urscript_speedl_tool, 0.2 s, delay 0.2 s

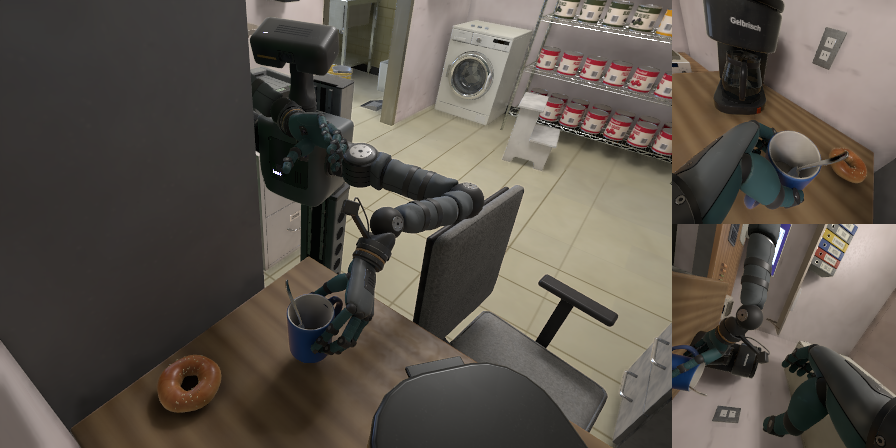R -24 348 627, -17 15 -97, 93 -30 -21, 77, tips 15 1 124, 22 93 125, 4 93 125, -13 94 122, -27 91 108. L -3 542 428, -75 63 -21, -28 -1 96, 73, tips 15 -6 125, 21 -96 127, 4 -91 125, -13 -90 122, -27 -91 109. Camera 640, 4 61 79, 100 -7 0

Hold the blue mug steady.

speedl(in_tool([0.000, 0.000, 0.000, 0.00, 0.00, 0.00]), a=5) # right
rq_move(45) # right
set_thumb([0.000, 0.000, 0.000]) # right
set_index([0.000, 0.000, 0.000]) # right
set_middle([0.000, 0.000, 0.000]) # right
set_ring([0.000, 0.000, 0.000]) # right
set_little([0.000, 0.000, 0.000]) # right
speedl(in_tool([-0.036, -0.001, 0.027, 0.00, 0.00, 0.00]), a=5) # left
rq_move(102) # left
set_thumb([0.000, 0.000, 0.000]) # left
set_index([0.000, 0.000, 0.000]) # left
set_middle([0.000, 0.000, 0.000]) # left
set_ring([0.000, 0.000, 0.000]) # left
set_little([0.000, 0.000, 0.000]) # left
